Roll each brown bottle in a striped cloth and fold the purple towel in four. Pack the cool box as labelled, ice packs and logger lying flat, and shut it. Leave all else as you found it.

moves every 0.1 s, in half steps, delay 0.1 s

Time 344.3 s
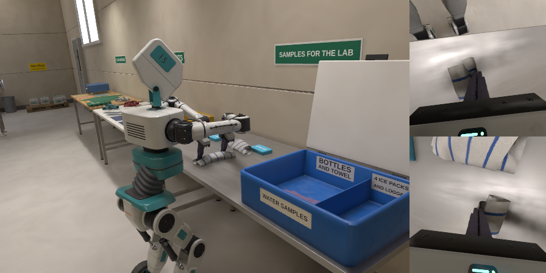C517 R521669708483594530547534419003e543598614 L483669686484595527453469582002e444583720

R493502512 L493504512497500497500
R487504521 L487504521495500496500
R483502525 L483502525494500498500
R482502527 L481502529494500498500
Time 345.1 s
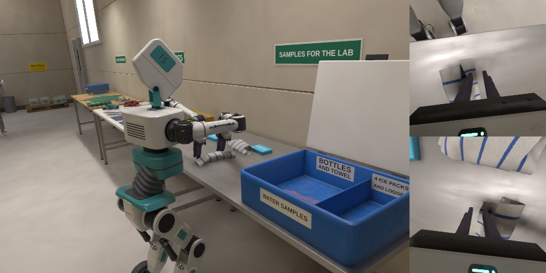C517 R516669716483594530547534419030e539598622 L478669695488597522452475584030e433583729

R496500505 L496500505
L499500502
hold
R500500500
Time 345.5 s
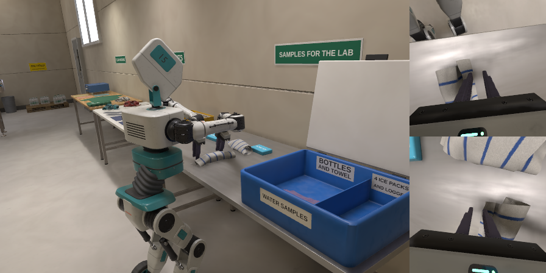C517 R515669718483594530547534419030e538598624 L477669696488597521452476584030e431583730

hold
R500498500500500500540 L499498502
R501484498498500499540 L493486510496498498500
R502466496498500499540 L488470519495494496500
R502450494496500498540 L480454533492490494500
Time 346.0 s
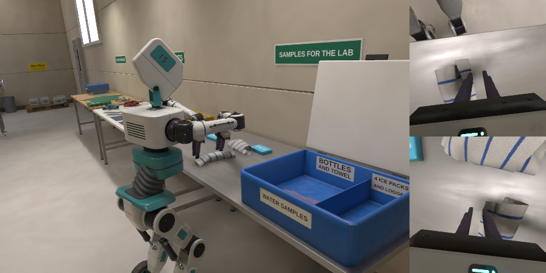C517 R515667718483594529547534419030e538597624 L476667698489597519450478584030e430583731

R505440489494500498540 L475444544490486493500
R504442486494500498539 L471444553490482493500
R503454482494500498500 L469448557492480494500
R503464477494500498500 L466452559492476494500
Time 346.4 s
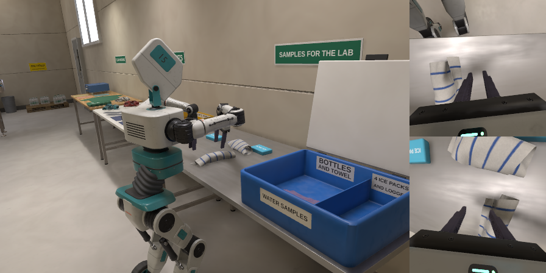C517 R516655715485595526548530418070e538590623 L471656708492599511440486579030e415578738

R504470476495500496500 L465456561492474494500
R504478476495500496500 L464460563493472495500
R502484475493500497500 L466462566496470494500
R503486473493500497500 L469464567496468494500e437490499
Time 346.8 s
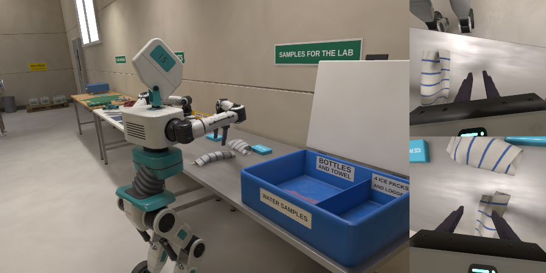C517 R516649710487597523548526416085e539585621 L463646721496600504425494566030e397577742

R501486472494500498500 L472466566495468496500e447492497
R498490469494500498500 L478470562497470497500
R496492468493498497500 L482476562499470497500
R494496467493498497500 L488480560501468498500
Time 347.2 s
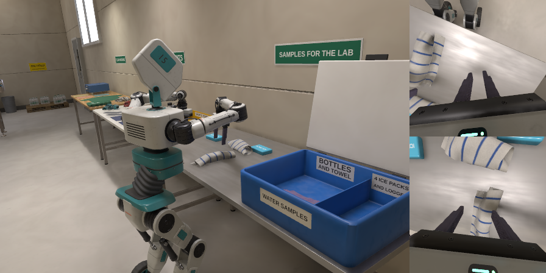C517 R516646703490598518549521415085e540583618 L458639736499600500411499546030e384576742

R491498466493500497500 L495482559501468498500
R490500463493500495500 L501486555501468498500
R490502463493498495500 L503488555500468500500
R490504463493498497500e503484488 L503490555502468501500
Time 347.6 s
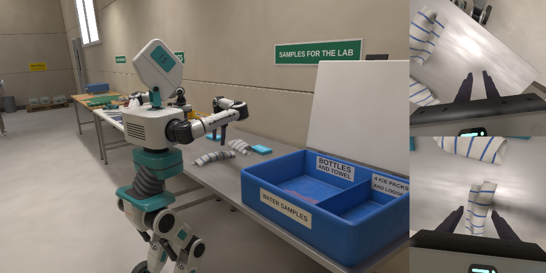C517 R514646696493599513550515415085e541581615 L457635748500600499403501523030e382577742

R489504465493500497500e502486490 L504490552502468501500
R490502472494500498500 L504492543502472501500
R492502477494498498500 L503494534500480500500
R495502485 L502496520500488500500
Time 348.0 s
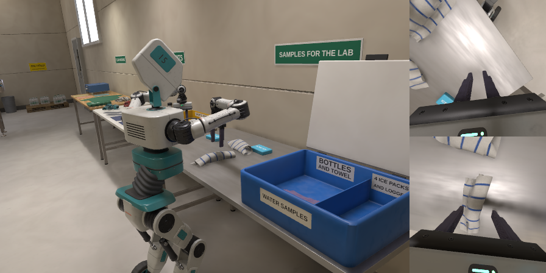C517 R512646689495599509551510415085e542579613 L457633759500600500400500501030e385576742

R497500492 L502498512502494501500
hold
L499500502
hold
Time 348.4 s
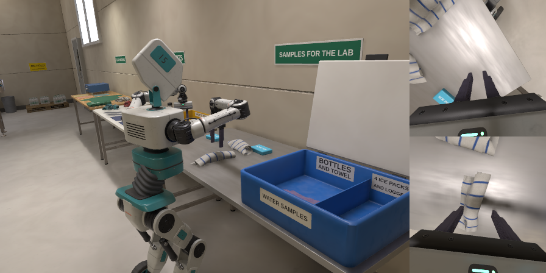C517 R511647687496600508552509415085e542578612 L458633761499600500400499497030e386576742

hold
R495512502504502502495
R491524507508506506500
R486538512514508508500
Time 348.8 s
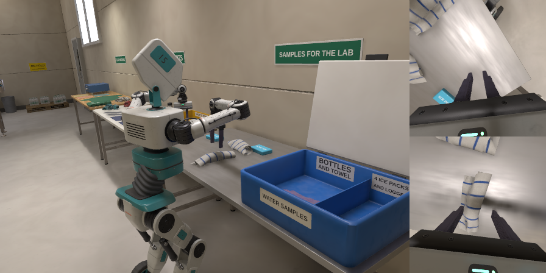C517 R511648688495599510551511414085e543579612 L458633761500600500400500497030e386576742

R483544514518508510500
R482546512516508509500
R484544513514506508500
R486540512511504505500
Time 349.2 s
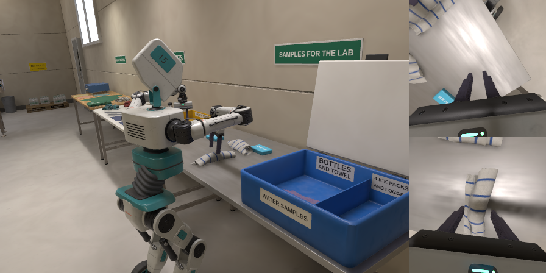C517 R507658690489597521544524414080e545585608 L458633761500600500400500497030e386576742

R492536509507502503500
R494534508506502502500
R495532507
R496526505502500501500
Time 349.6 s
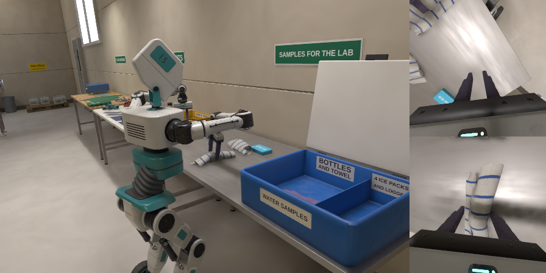C517 R505666692487596527542530414080e546591607 L458633761500600500400500497030e386576742

R498518506
R498512504
R497506501502500501500
hold
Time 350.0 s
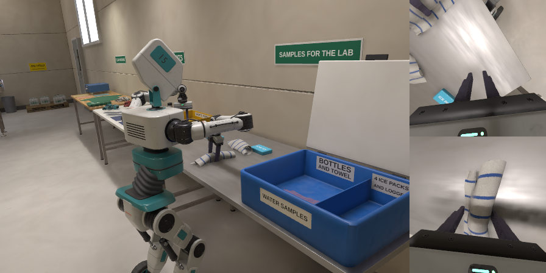C517 R505669693487595527542530414080e546594608 L458633761500600500400500497030e386576742

R500502500
hold
hold
R500498500500500500460
R500498500500500500460
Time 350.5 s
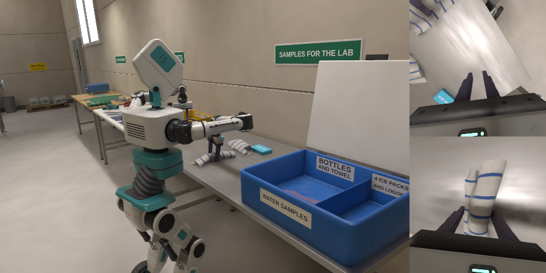C517 R504670693487595528542531415080e546594608 L458633761500600500400500497030e386576742

R500500500500500500460
R500500500500500500460
R500500500500500500490
R500500500500500500490
